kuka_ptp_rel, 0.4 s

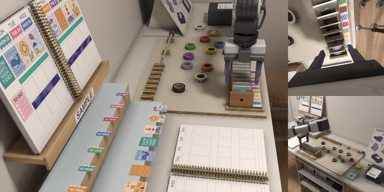R joints 40 100 -100 134 -89 76 -8, 555 149 95, 0 1 -100, -99 -17 0, 74. Torso joints 647. Camera 442 1105 647, 35 -77 -53, -93 -37 -8

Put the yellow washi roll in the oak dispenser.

PTP_REL {A1 16.69, A2 -3.43, A3 3.51, A4 -1.65, A5 3.88, A6 -2.39, A7 -18.65}
